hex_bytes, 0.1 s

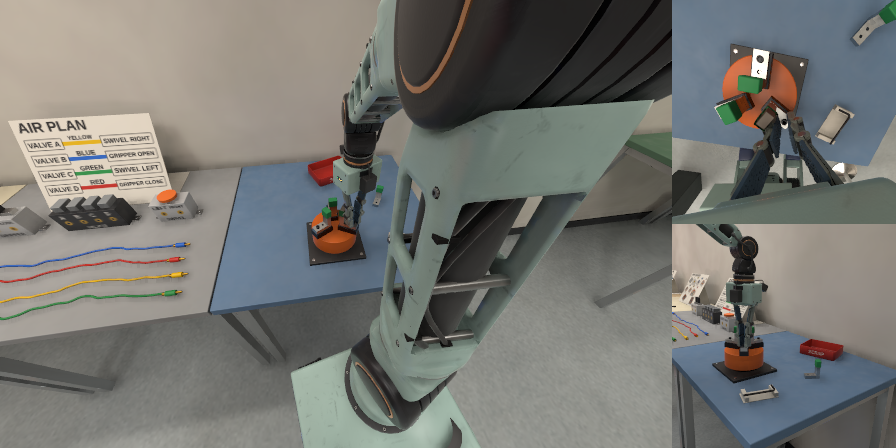R 48 446 430, 0 100 0, 83 0 56, 13. Base. Camera 1390, 0 74 68, 100 0 0

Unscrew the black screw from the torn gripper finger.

80080080080080255CFFF800800800
